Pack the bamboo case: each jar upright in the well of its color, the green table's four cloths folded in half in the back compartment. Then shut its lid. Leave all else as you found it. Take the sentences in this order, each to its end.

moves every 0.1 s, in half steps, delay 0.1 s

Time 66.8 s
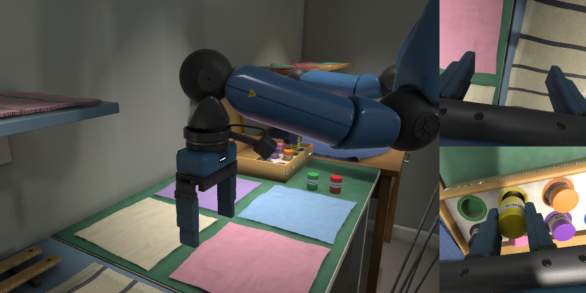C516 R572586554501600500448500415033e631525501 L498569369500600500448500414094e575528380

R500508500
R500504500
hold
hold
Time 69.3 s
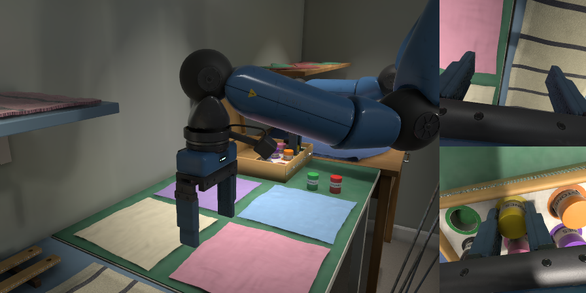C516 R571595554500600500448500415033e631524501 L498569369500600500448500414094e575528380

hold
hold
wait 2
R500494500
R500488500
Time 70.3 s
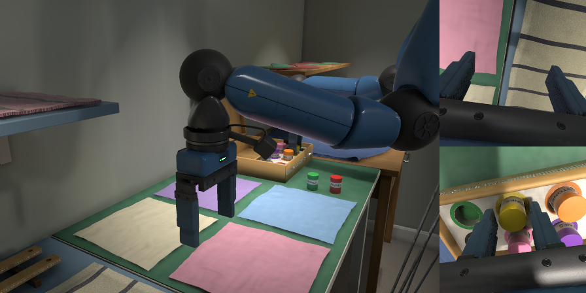C516 R572590553500600500448500415044e631525501 L498569369500600500448500414094e575528380

R502468457
R503478440
R506490424
R505496415
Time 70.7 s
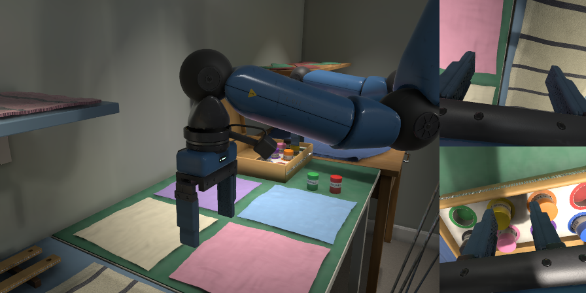C516 R572583544500600500448500415044e635527495 L498569369500600500448500414094e575528380

R505500413498498501500
R505502413
R504504411
R505504413
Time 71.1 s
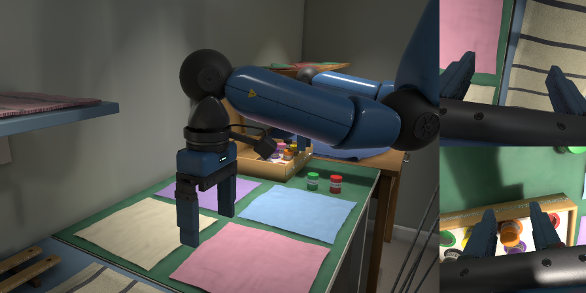C516 R573583525500600500449500414044e643531486 L498569369500600500448500414094e575528380

R505506415
R503510421
R503518435
R504526449
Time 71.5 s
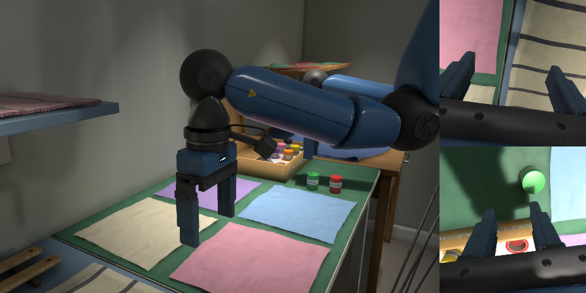C516 R574585506500600500448500414044e649532480 L498569369500600500448500414094e575528380

R503534466
R502540480
R499540491
R499538498
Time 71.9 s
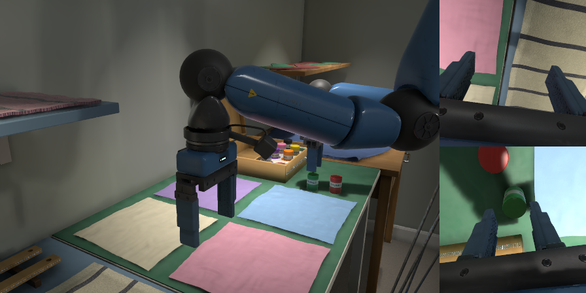C516 R575592498500600500448500414044e652533478 L498569369500600500448500414094e575528380

R500534500
R500528500
R500520500
R501512502
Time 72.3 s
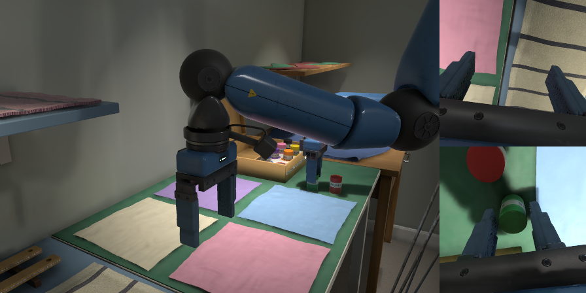C516 R574600498500600499448500414044e652533478 L498569369500600500448500414094e575528380

hold
R500500500
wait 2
R502500499500500500497
hold
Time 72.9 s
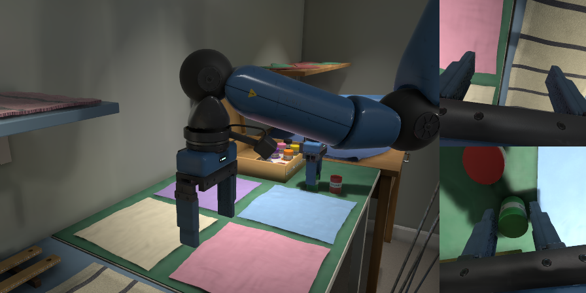C516 R574601498500600500449499414044e651532478 L498569369500600500448500414094e575528380

hold
hold
R500498500500500500497
hold
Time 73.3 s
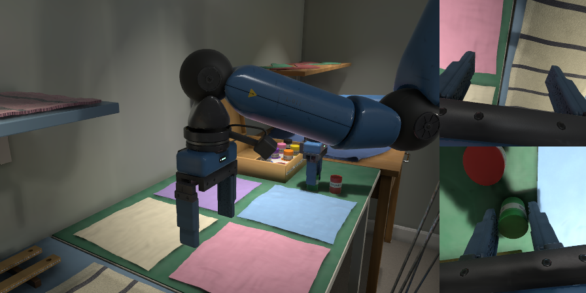C516 R575601498500600499449499414041e652533478 L498569369500600500448500414094e575528380

R500500500500500500497
hold
R500500500500500500497
hold
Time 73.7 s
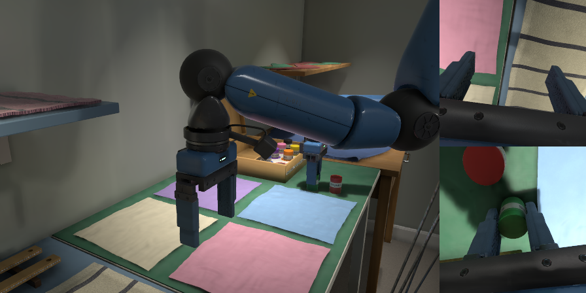C516 R575601498500600499449499414035e652533478 L498569369500600500448500414094e575528380

R500500500500500500497
hold
hold
R500500500500500500497
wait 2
R500492500
R500482500
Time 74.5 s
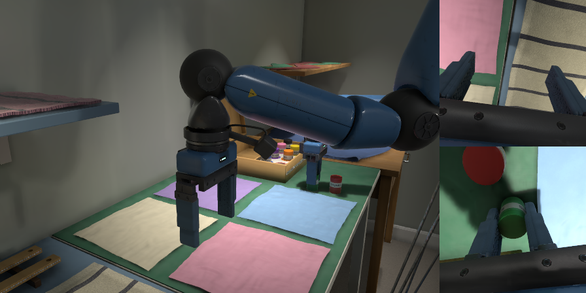C516 R575601498500600500448500414033e651532478 L498569369500600500448500414094e575528380

R500468500
R501454502
R501442506
R501438513
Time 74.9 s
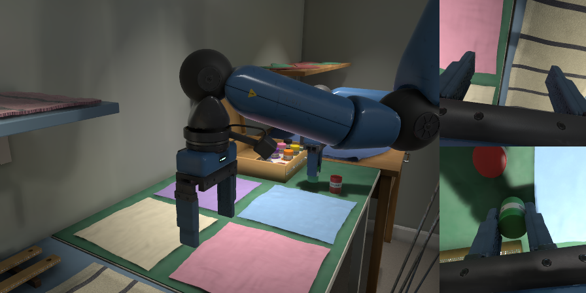C516 R575593498500600500449499414033e652533478 L498569369500600500448500414094e575528380

R502440527
R502446541
R504460556
R506474569
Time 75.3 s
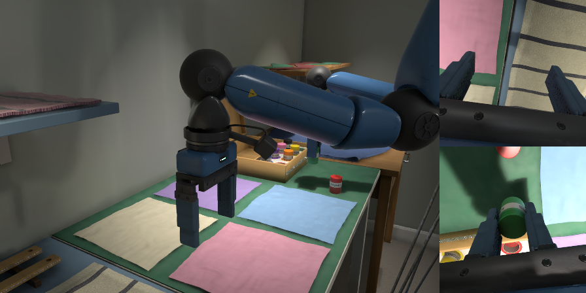C516 R575580505499600499449499414033e651532479 L498569369500600500448500414094e575528380

R507486577
R509496584
R508500586
R508500586
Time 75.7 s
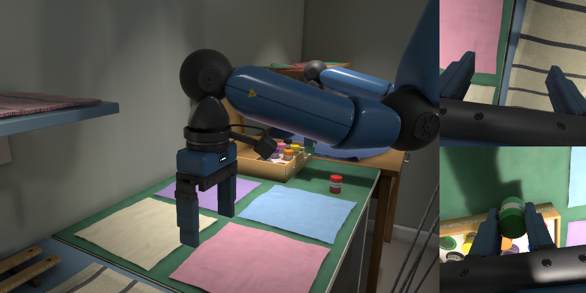C516 R577578523500600499449499414033e646532483 L498569369500600500448500414094e575528380

R506498587
R506498587
R507500585
R509500584
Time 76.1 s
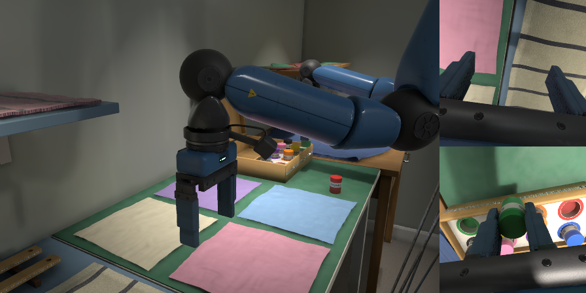C516 R578578542500600499449499414033e640529491 L498569369500600500448500414094e575528380

R509500584
R508502582503500501500
R506508571
R505516558
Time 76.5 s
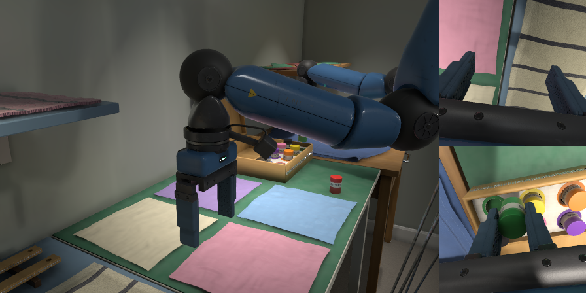C516 R580579560500600500449500414033e635526501 L498569369500600500448500414094e575528380

R503522540
R503526524
R502526511
R499524503
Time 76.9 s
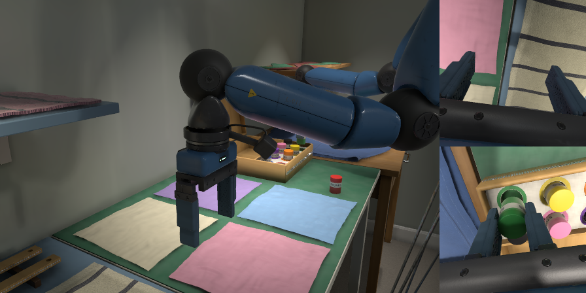C516 R581584568500600500449500414033e633523507 L498569369500600500448500414094e575528380

R500518500
R500510500
hold
hold
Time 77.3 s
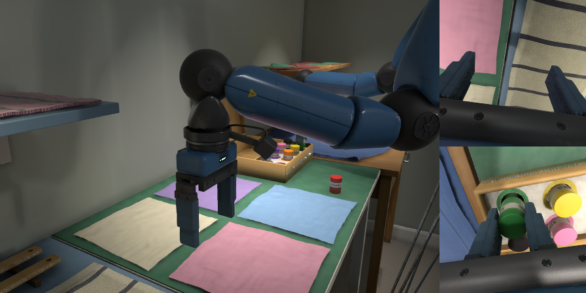C516 R580588569500600500449500414033e633523508 L498569369500600500448500414094e575528380

hold
R502500499
R502504499
R502506499
R500508500
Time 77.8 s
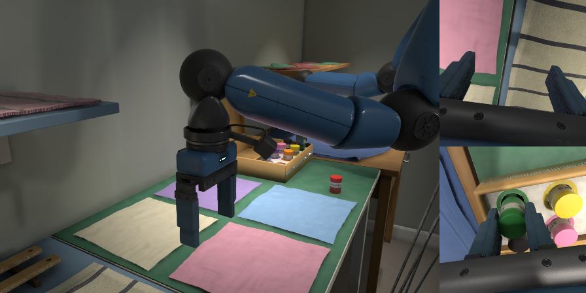C516 R581588569500600500449500414033e633523508 L498569369500600500448500414094e575528380

R500510500
R500510500
R500510500
R502510499
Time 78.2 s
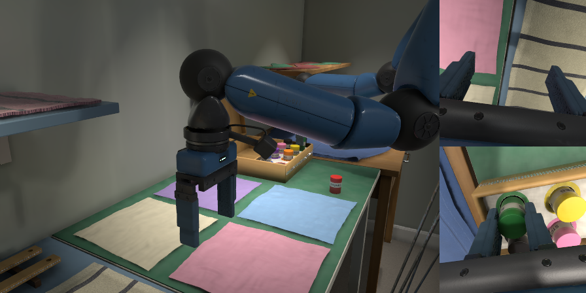C516 R581591569500600500449500414033e632522508 L498569369500600500448500414094e575528380

R502510499
R500510500
R500510500
R500508500
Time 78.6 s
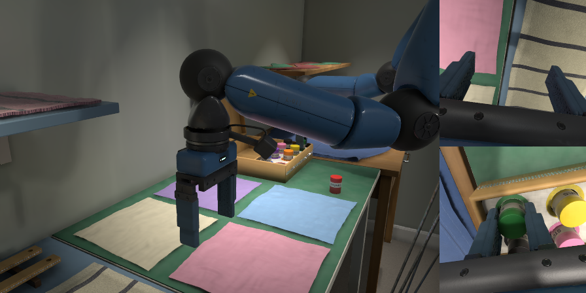C516 R581593569500600500449500414033e632522508 L498569369500600500448500414094e575528380

R500506500
hold
hold
R500500500500500500511
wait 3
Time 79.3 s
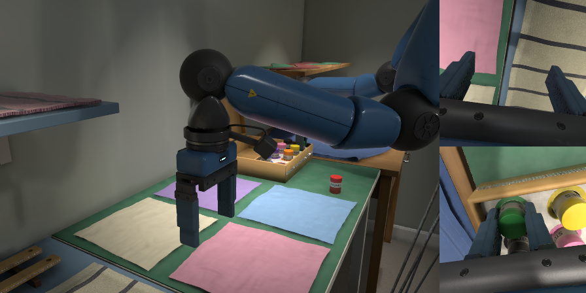C516 R581594569500600500449500414033e632522508 L498569369500600500448500414094e575528380

hold
hold
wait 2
R500494500
R500488500
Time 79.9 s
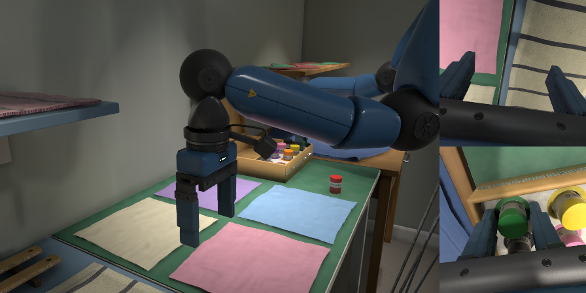C516 R581594569500600500449500414044e632522508 L498569369500600500448500414094e575528380

R501478497
R501470495
R503464486
R504464472
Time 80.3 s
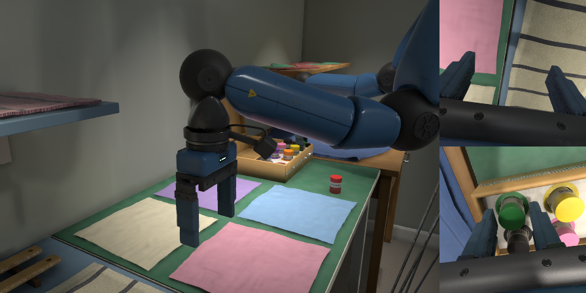C516 R581589568500600500449500414044e633523508 L498569369500600500448500414094e575528380

R504470453
R508478437
R510488424
R512498416
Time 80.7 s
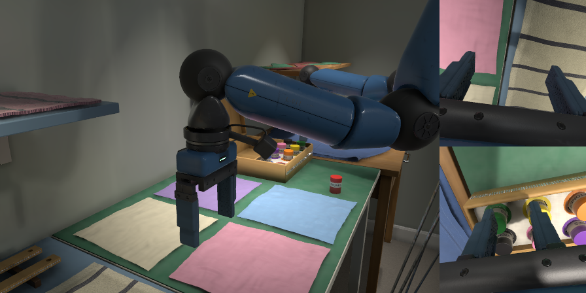C516 R582583556500600501449500414044e637527500 L498569369500600500448500414094e575528380

R512502411
R512502411
R512502411
R510502412
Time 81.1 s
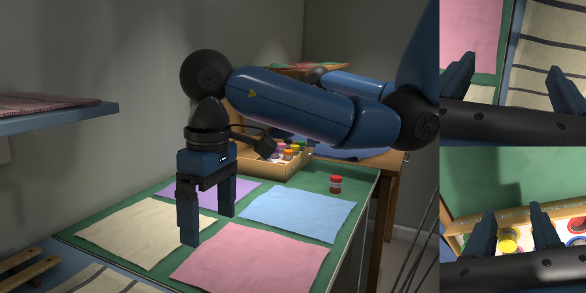C516 R585583537500600501449500414044e646531488 L498569369500600500448500414094e575528380

R510502412
R512502411499500498500
R512502411
R513502413
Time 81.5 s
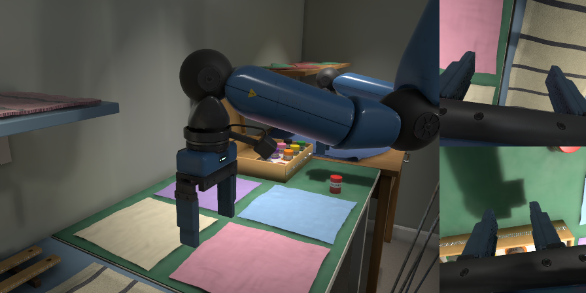C516 R587583517500600501448501414044e655533478 L498569369500600500448500414094e575528380

R512506416
R511510421
R508518432
R506526447
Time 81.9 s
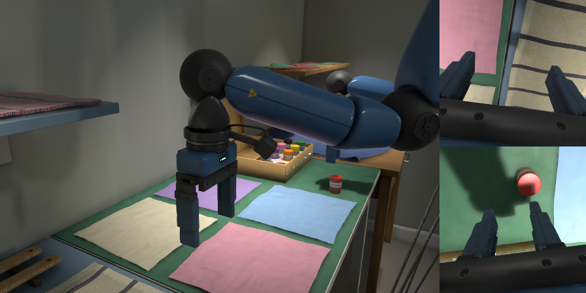C516 R590585499500600501448501414044e664533474 L498569369500600500448500414094e575528380

R504534465
R502538480
R502542492
R501540497
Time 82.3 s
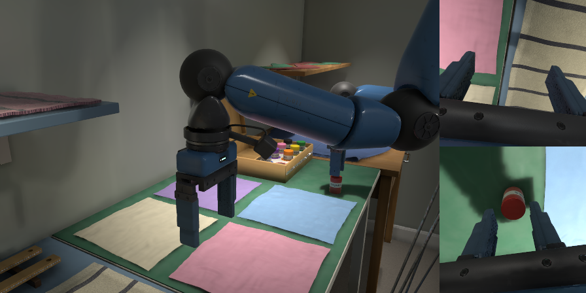C516 R590593492501600500448501414044e668533474 L498569369500600500448500414094e575528380

R502534499
R500528500
R500520500
R500512500
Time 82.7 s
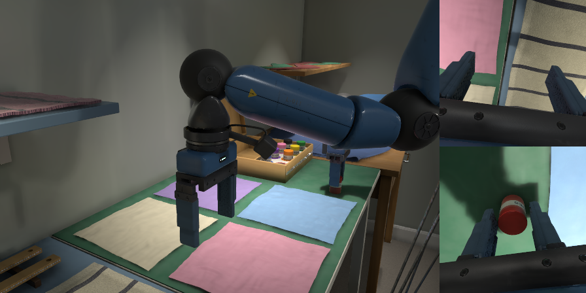C516 R590600492501600500448500414044e668533474 L498569369500600500448500414094e575528380

hold
hold
hold
R500500500500500500497
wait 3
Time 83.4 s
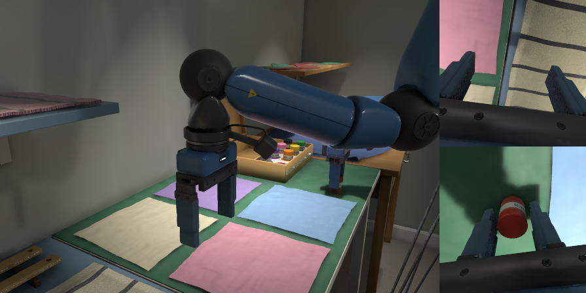C516 R590602492500600500448500414044e667533474 L498569369500600500448500414094e575528380

hold
R503500501500500500497
hold
R500500500500500500497
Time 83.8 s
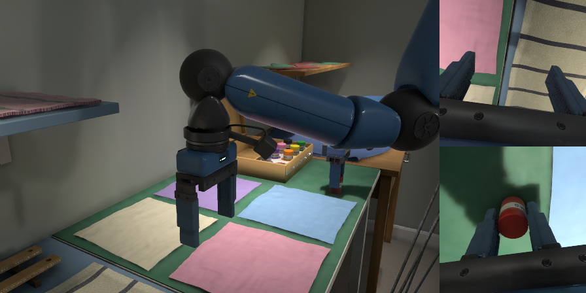C516 R591602492500600500448500414038e668533474 L498569369500600500448500414094e575528380

hold
R500498500500500500497
hold
R500500500500500500497
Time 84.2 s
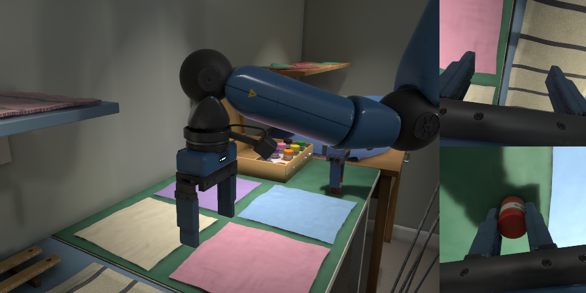C516 R590602492500600500448500414033e668533474 L498569369500600500448500414094e575528380

hold
hold
R500498500500500500497
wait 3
R500492500
R502484499
R502470499
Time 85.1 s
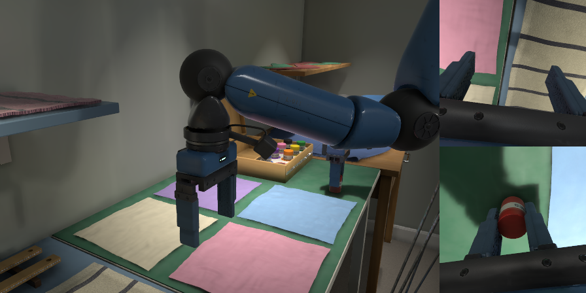C516 R590600492500600500448500414033e668533474 L498569369500600500448500414094e575528380

R500456500
R495446503
R491440508
R482440516
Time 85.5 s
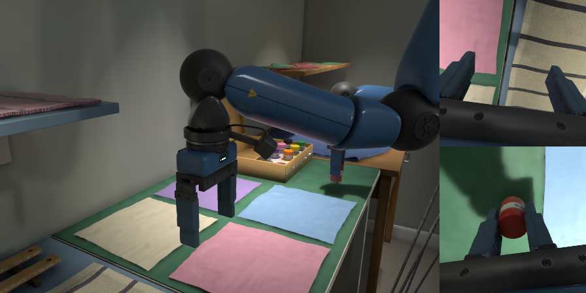C516 R590590492500600500448500414033e668533474 L498569369500600500448500414094e575528380

R472446524
R458458535
R450472544
R444484550
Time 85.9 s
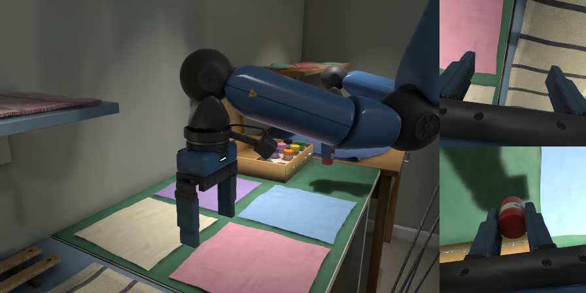C516 R582580498500600500448500414033e660533476 L498569369500600500448500414094e575528380

R441494552
R437498554
R437498554
R439500553
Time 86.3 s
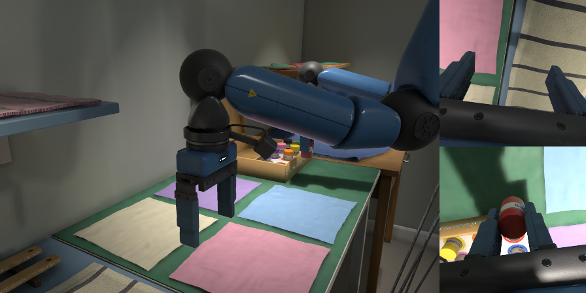C516 R569578510501600500448500414033e645531481 L498569369500600500448500414094e575528380

R441504550
R449510543
R458516535
R472524524
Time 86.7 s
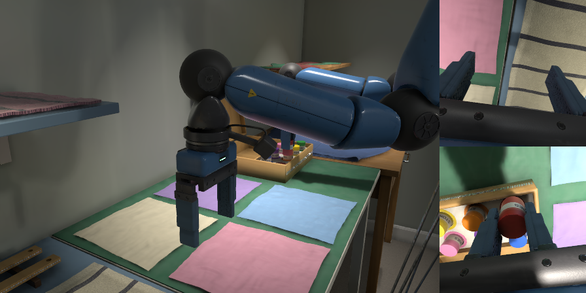C516 R557580521501600500448500414033e631527488 L498569369500600500448500414094e575528380

R485528514
R494526506
R499520503
R500516500
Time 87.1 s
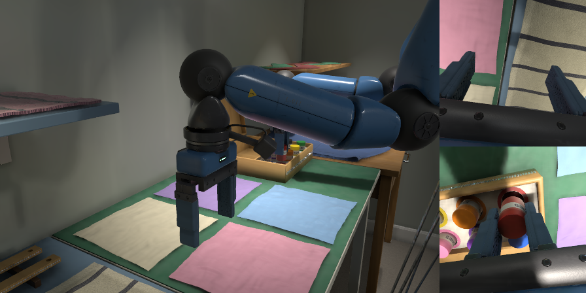C516 R554586523501600500448500414033e626525491 L498569369500600500448500414094e575528380

R500510500
hold
R500500500
hold
hold
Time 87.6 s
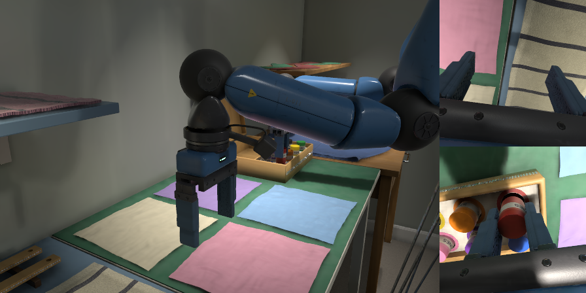C516 R554588524500600500448500414033e626525491 L498569369500600500448500414094e575528380

R502500499
R502502499
R499506498
R499508498
R500510500498500501500
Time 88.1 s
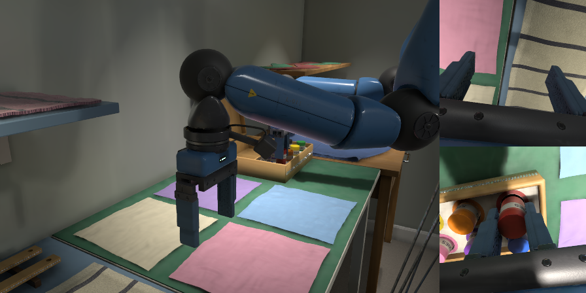C516 R553589523500600500448500414033e626525491 L498569369500600500448500414094e575528380

R502510499
R500510500
R500510500
R500510500
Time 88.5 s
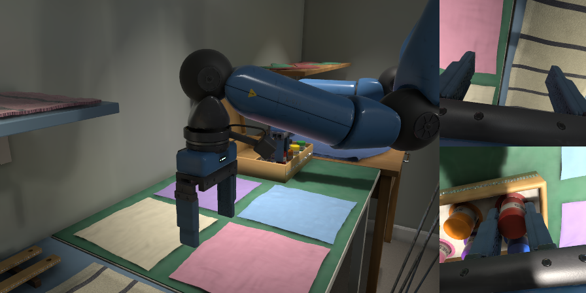C516 R553592523500600499448499414033e626525491 L498569369500600500448500414094e575528380

R500510500
R500510500
R500508500
R502504499
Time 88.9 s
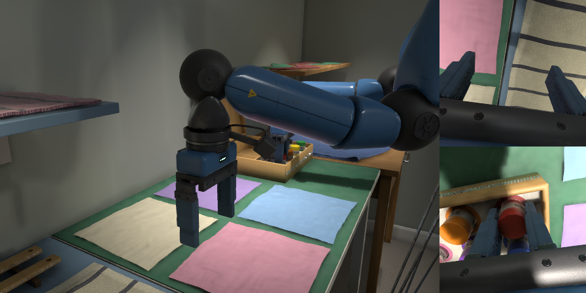C516 R553594523500600499448500414033e626525491 L498569369500600500448500414094e575528380

hold
R500500500
hold
hold
R500500500500500500511
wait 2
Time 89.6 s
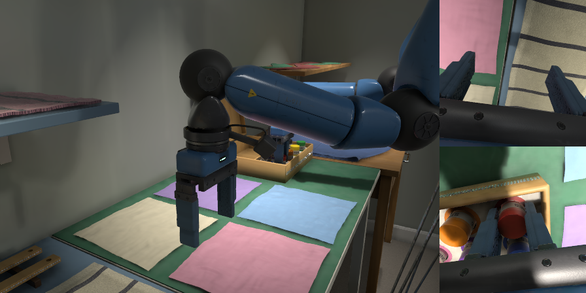C516 R553595523500600499448500414033e626525491 L498569369500600500448500414094e575528380

hold
hold
hold
R500494500 L505500504500502500500
R500486500 L510500508500506500496
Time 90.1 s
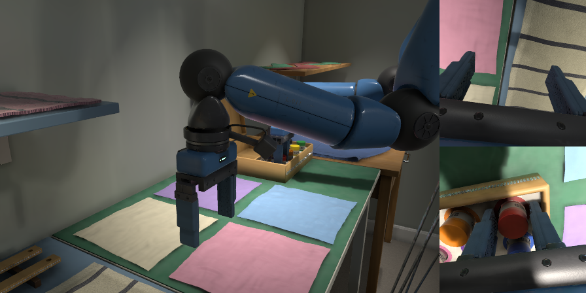C516 R553595523500600499448500414044e626525491 L498569369500600500448500415094e575528380

R502476499 L518500517500512500500
R503466498 L524500525500518500492
R504458495500498500500 L534502533500522500500
R507454489500496500500 L542502538500524500496
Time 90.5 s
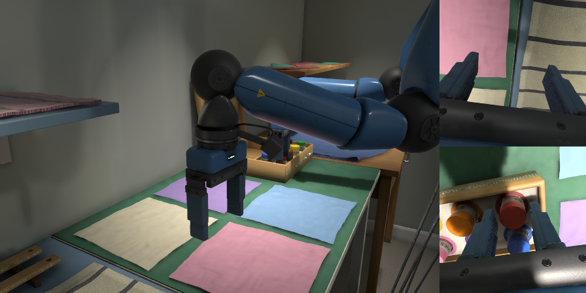C516 R554588523500600500449500414044e627525491 L503570373500600500439500421086e579529381

R513454478500484500500 L545502543500530500500
R518458468500472500500 L546502545500532500496
R521468461500468500500 L549502545500532500500
R521476457500468500500 L548504544502532499497
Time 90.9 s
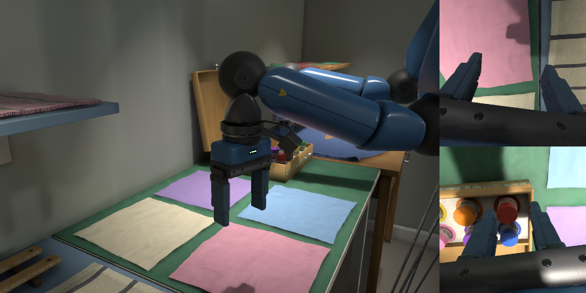C516 R557579517500600500462500408044e630527488 L513570383500600499423499436078e589532383

R522486456499466498500 L545504543502530499500
R522494456499466498500 L542502542500528500500
R521496457500466500500 L542502542500528500500
R521498457500466500503 L542504542502528499495
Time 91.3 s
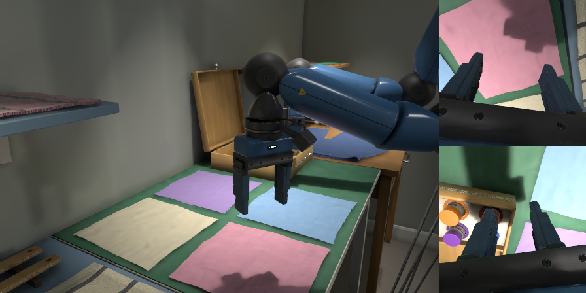C516 R562576508500600500487500401044e636529484 L523571393500600499410500456075e598533384

R522498456500466500500 L544504541502528499500
R522498456500466500500 L543502540500528500497
R521498457500466500500 L543502540500528500500
R521498457500466500500 L542502542502528499497
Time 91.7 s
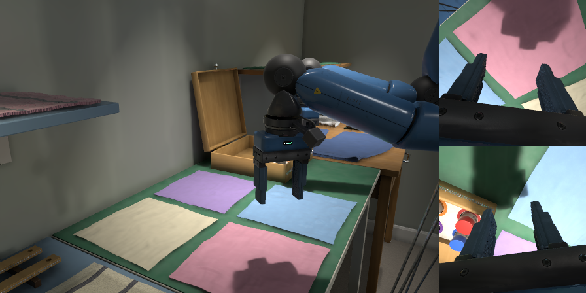C516 R566576499500600500510500401047e642531480 L531571401500600500403500474067e606533383

R521498454500466500500 L542502542502530499500
R521498454499466498500 L543504540500530500497
R521498457499466498500 L543504540500528500500
R521498457500466500500 L544502541502528499497
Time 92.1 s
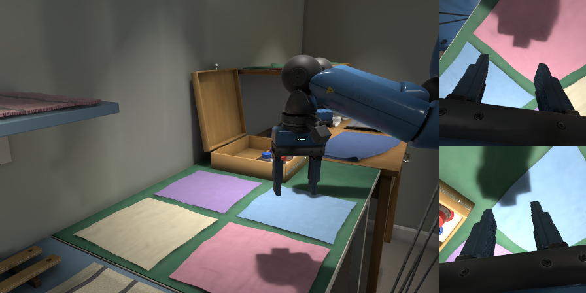C516 R571575488500600500539500408047e648532477 L542572411500600499400500499061e612532380

R521498457500466500500 L542502542502528499500
R521498457500466500503 L541502541500528500497
R521498457500466500500 L541502541500528500500
R522496456500466500500 L544504541502528499500
